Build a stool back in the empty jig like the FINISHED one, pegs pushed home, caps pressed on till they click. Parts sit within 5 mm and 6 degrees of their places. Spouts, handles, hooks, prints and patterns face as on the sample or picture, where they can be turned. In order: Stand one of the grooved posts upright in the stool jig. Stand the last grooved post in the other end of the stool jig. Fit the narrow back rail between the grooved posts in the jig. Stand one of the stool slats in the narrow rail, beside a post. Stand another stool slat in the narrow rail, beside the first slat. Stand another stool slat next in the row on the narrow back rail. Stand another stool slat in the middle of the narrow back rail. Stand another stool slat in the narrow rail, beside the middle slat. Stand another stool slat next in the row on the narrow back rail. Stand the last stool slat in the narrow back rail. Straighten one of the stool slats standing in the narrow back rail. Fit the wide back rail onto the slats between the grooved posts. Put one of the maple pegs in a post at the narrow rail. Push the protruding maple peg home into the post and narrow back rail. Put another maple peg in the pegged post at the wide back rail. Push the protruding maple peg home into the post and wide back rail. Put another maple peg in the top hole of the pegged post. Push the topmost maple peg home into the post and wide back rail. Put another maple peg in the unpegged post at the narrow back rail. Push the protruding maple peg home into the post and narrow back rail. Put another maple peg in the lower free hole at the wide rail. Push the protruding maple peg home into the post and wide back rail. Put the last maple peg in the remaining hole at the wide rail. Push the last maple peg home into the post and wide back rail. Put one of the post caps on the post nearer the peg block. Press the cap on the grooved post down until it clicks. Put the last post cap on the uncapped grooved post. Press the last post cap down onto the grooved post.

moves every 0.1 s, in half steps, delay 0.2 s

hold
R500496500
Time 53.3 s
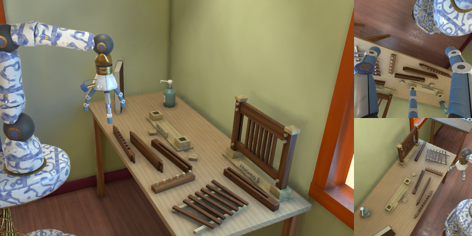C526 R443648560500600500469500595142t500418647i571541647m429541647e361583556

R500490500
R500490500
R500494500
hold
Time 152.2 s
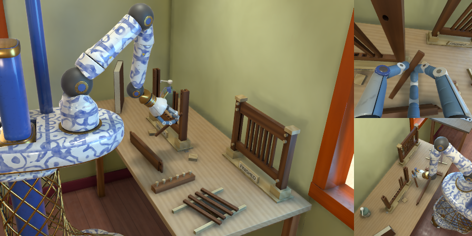C526 R509689628570566528512528405010t500483647i507508644m492508644e471568597

R445476589493494465500
R452474588495492464500
R462474586495490464500
R478476576495488464500
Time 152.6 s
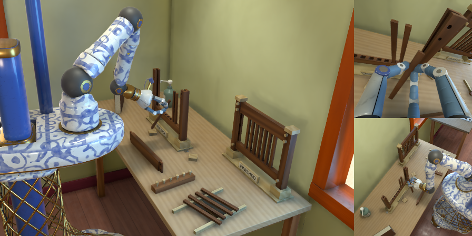C526 R496683648583548528521518404010t500483647i507508644m492508644e459576616

R494476566497484465500
R517478551500480469500
R539482533501476471500
R549488522503476472500
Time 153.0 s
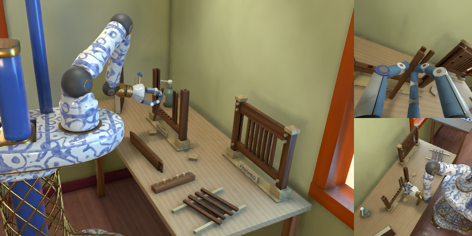C526 R490676668591523534534505406010t500483647i507508644m492508644e449584627

R547492517504480475500
R538502510502486483500
R523512503502492492500
R511514501502496496500
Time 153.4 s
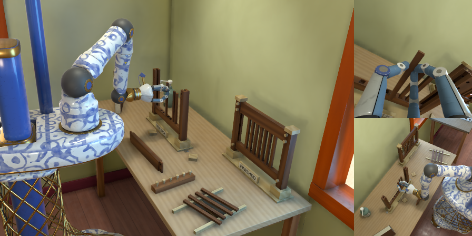C526 R499673674587504548549498413010t500483647i507508644m493508644e451590630

hold
hold
hold
hold
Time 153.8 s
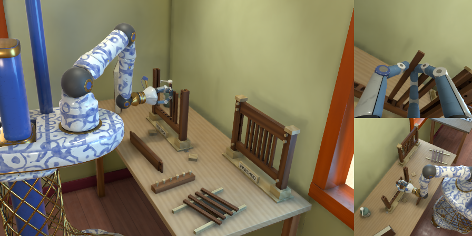C526 R502675675586500552552496415010t500483647i507508644m493508644e452594631

R503504495497494501500
R504506493495490502500
R503506495
R501508498
R500510500
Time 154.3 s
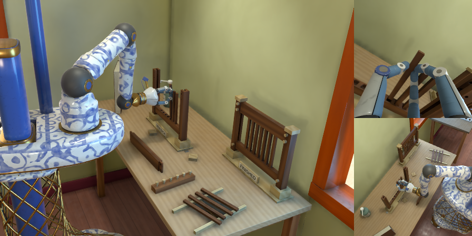C526 R502675674583502555555495417010t500483647i507508644m493508644e453593630

R501508498
R499510497
R498514499
R500516500
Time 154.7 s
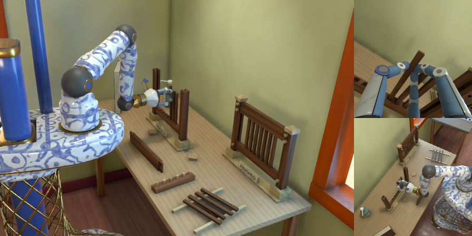C526 R503677674583502556556495417010t500483647i507508644m493508644e453595630

R500514500
R500510500
hold
hold
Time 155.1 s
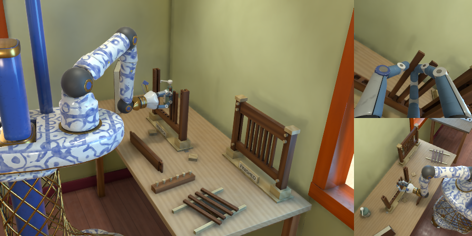C526 R503680674583502556556495417010t500483647i507508644m493508644e454598631

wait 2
Rt500505498i498497499m502497499
Rt500499500i499500500m501500500
Ri501500500m499500500
Rt500499500i502501500m498501500
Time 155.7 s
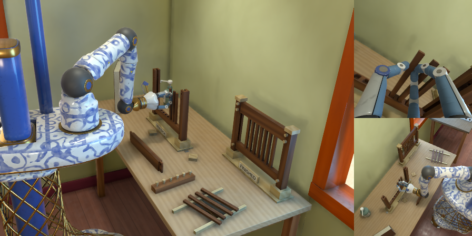C526 R502681674583502556556495417010t500482647i507508644m493508644e454599631

Rt500499500m497501500
Rt500498500i503501500m497501500
Rt500496499i504502500m496502500
Ri504502500
Rt500499499i506502501m495501501
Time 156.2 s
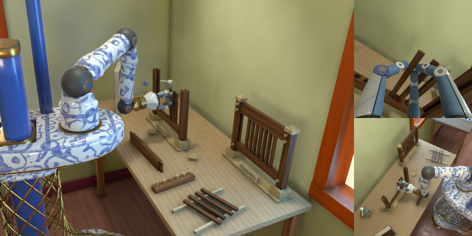C526 R502681674583502556556495417015t500480647i509509644m490509644e454599632

Ri506501502m494501502
Rt500501500i506500502m494500502
hold
Ri503500501
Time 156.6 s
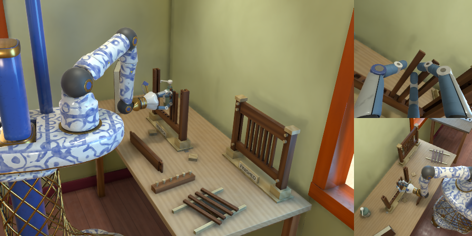C526 R503681674583502556556495417023t500477646i514511645m486511645e454599632

hold
hold
R492500494
R482500487
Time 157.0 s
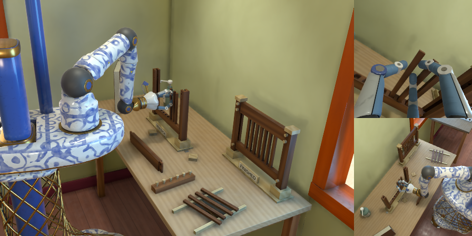C526 R503681674583502556556495417027t500478646i519511646m482511646e454599632

R476500481501500503500
R478500471502502505500t500499500i501500500m498501500
R491504446504508513500
R505508422507516521500
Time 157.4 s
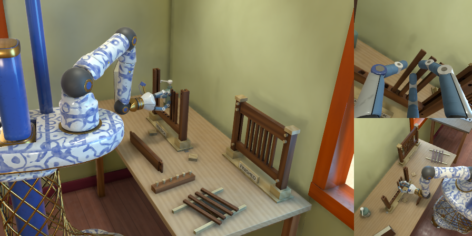C526 R498681671583503556556496417027t500478646i519511646m482511646e453598632

R514510409507520526500
R521510403509522527500e538476470
R528512402510522529500e541476462
R534516405509522531500e547474454
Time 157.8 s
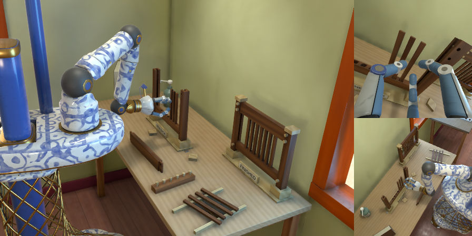C526 R500683653588514546545508411030t500477646i520511647m480512646e458595628

R540522406509522531500
R545524410507520530500
R549526415506520532500
R553526417505518534500
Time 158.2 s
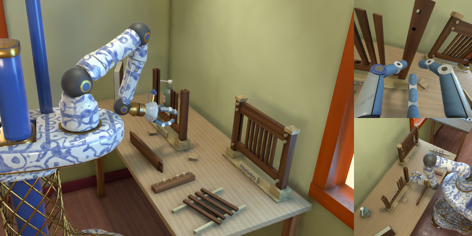C526 R507688632589532534527524407030t500477646i520511647m480512646e469590618

R556530419504518533500
R558532419504520533500
R559534422503520535500e528470425
R562534421503518535500e523474427
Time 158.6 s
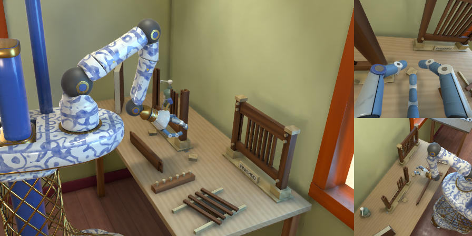C526 R519695613583551523507532406030t500477646i520511647m480512646e479583602

R563534422502518532500
R563534422502520532500
R560532420501520534500
R557530417501520534500
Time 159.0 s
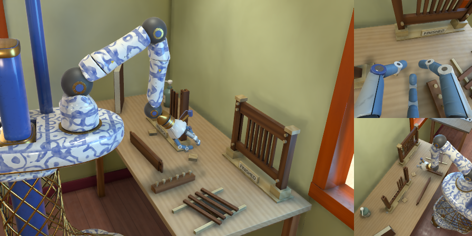C526 R531702598572568515488534407030t500477646i520511647m480512646e485578586

R555530416502520532500
R554528413502520532500
R550524409501520534500
R547522405503520535500
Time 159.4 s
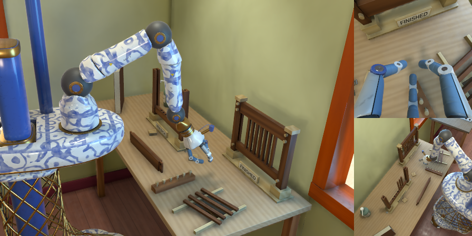C526 R544711577553585506463529411030t500477646i520511647m480512646e490579570

R541518404503518535500
R536514400504516533500
R531512397504516533500e516546441
R528512398501516534500e519560449
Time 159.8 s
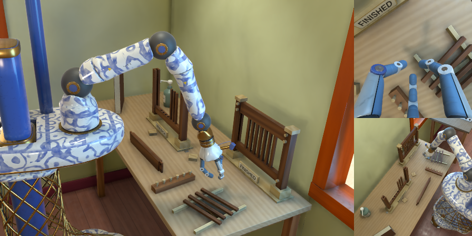C526 R554716556530595502445519418030t500477646i520511647m480512646e494584557

R527512406500514531500
R521514421498512526500
R512518450498508517500
R507518477498504508500
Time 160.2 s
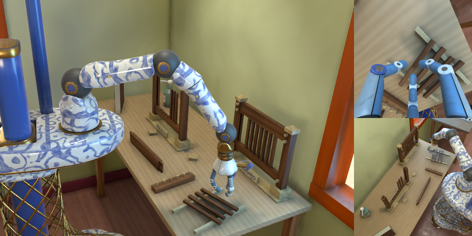C526 R559719534506600502433505426030t500477646i520511647m480512646e498597545

R504512493
hold
hold
hold
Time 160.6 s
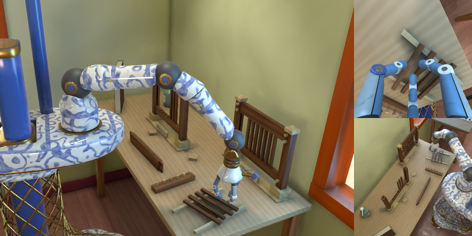C526 R560722529500600501431501427030t500477646i520511647m480512646e499606543

R500500500
hold
hold
hold
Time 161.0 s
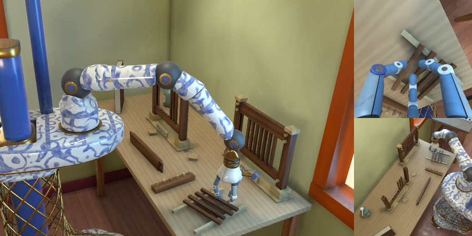C526 R560722529500600501431501427030t500477646i520511647m480512646e499606543

R500500500
R498508499501500498500
R498516499
R498522499503500499500
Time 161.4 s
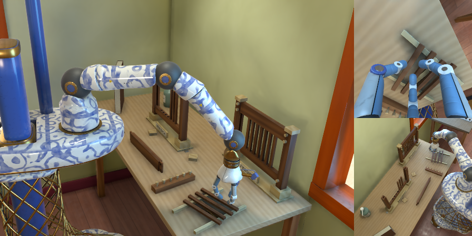C526 R560722529500600501431501427030t500477646i520511647m480512646e500606543

R500526500
R500522500501500498500
R499516502
R499508502
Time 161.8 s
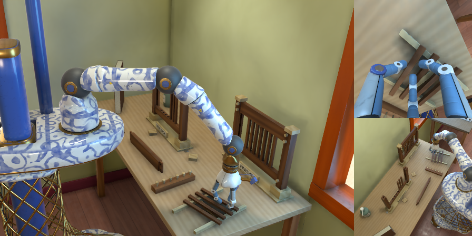C526 R560727529501600502431502427030t500477646i520511647m480512646e500610542

hold
hold
Rt500502500i498499500m501499500
Rt500504500i496498500m503498500
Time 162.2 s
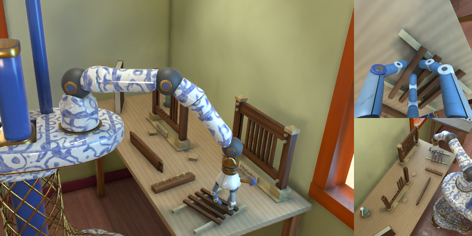C526 R560729529502600502431503428030t500477646i520511647m480512646e500611542

Rt500504500i496498500
Rt500504500i496498500m503498500
Rt500504500i496498500m503498500
Rt500504500i496497500m503498500
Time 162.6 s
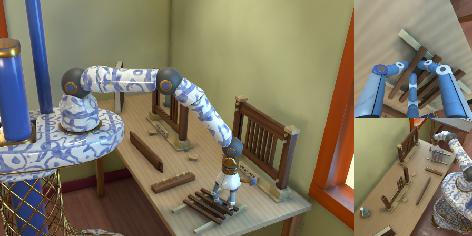C526 R560729529502600502431503427024t500480646i517510647m482510646e500611542

Rt500499500i500499500m504498500
Ri501500500
Rm504497500
Rm504497500
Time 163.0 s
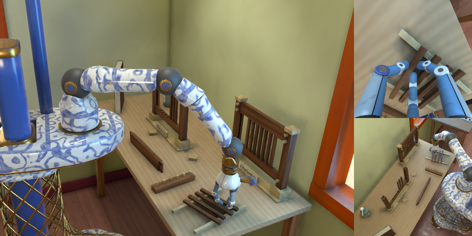C526 R560729529502600502431503428020t500481647i514509647m485509647e500611542

Rt500501500i499499500m500499500
Rt500505498i494496497m503498498
Rt500508496i490494495m506496495
Rt500510496i489493494m509494494
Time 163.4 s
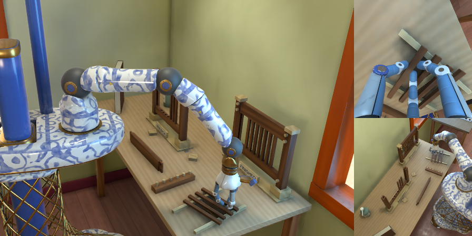C526 R560729529502600502431503427019t500480647i515509647m488508647e500611542

Rm508494495
hold
Rt500509496i497495498m503495498
hold
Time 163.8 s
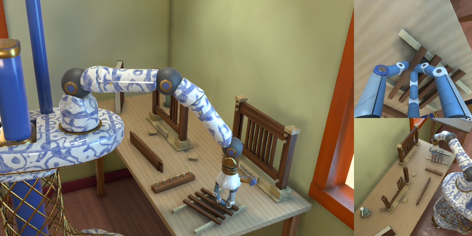C526 R560729529502600502431503427010t500481646i507507644m493507643e500611542

hold
R500484500
R499468502
R495456515503494499500
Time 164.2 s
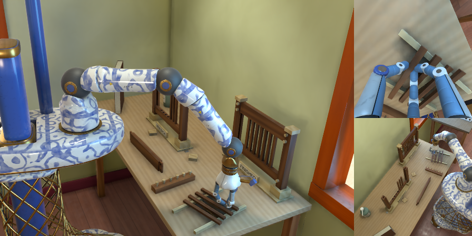C526 R560728529502600502431503428010t500481646i507507644m493507644e500611542

R488448532507488499500
R481440555511480496500i498494498m502494498
R474438574514472494500
R472440584515468492500
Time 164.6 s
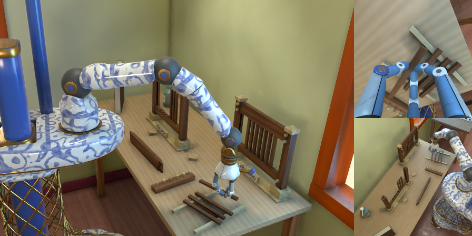C526 R558718534503600505436506423010t500481646i507507644m493507644e498602542

R471444586516468490500
R463452587513472487500e468438488
R455458590512474481500
R450464591509478478500
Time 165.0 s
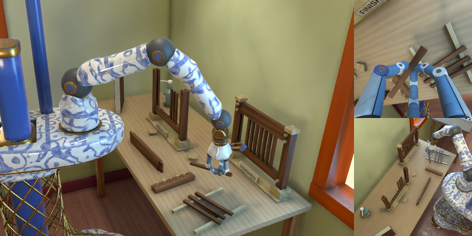C526 R553707551507599515454517413010t500481646i507507644m493507644e493586543

R446468591506482474500i499493498
R442474590504484473500
R439478586503486472500i496495497m504495497
R438480588502488470500
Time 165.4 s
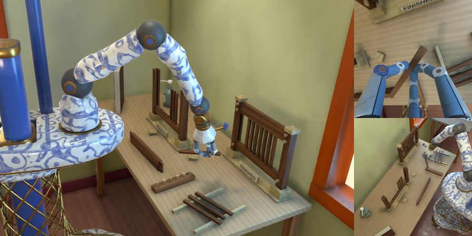C526 R542698573523594523475529408009t500481646i507506644m493507644e485573543

R438482590500488469500
R437484587498490468500
R437486587496492467500e489488589
R435488586496494467500e491498603
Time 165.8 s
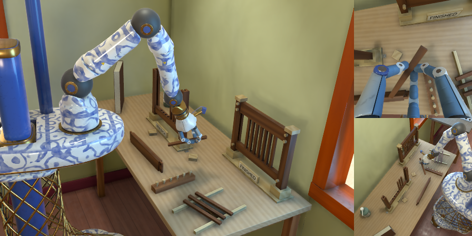C526 R529694593542587526491533406009t500481646i507507644m493507644e480565552

R435490586496494467500
R435490586495496466500
R435490586494496463500
R432490587494496463500
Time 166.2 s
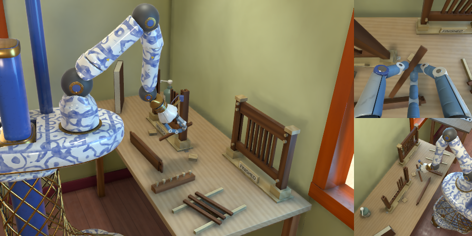C526 R515691612561575526504530405009t500481646i507507644m493507644e478564573

R435492586494498463500
R438492588494498463500
R440490589494496463500
R441488591494494463500
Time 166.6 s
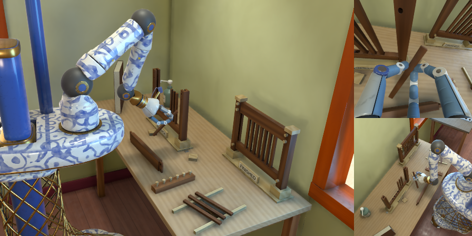C526 R501688631578557524513523403009t500481646i507507644m493507644e474574599

R443488592494494463500
R447488594494494463500
R456486592494492463500
R471480590495488466500
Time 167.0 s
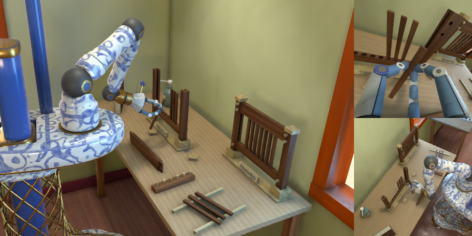C526 R489685652590535525522512403009t500481646i507507644m493507644e462586621

R490476587495482469500
R524472572498476472500
R555472556498472477500
R569474541500470482500
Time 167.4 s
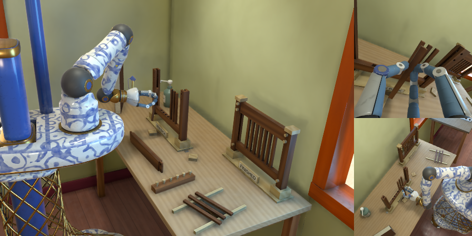C526 R484680671594514533533501406009t500481646i507507644m493507644e449595632

R565482530501474485500
R545498518500482491500
R524512505500490496500
R512510499
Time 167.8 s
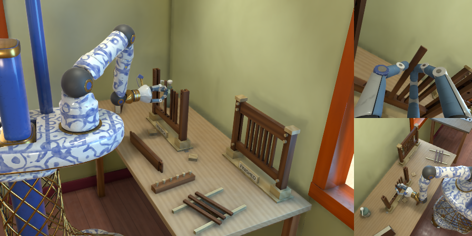C526 R497675680587501549549495413009t500481646i507507644m493507644e451595631

hold
hold
hold
hold
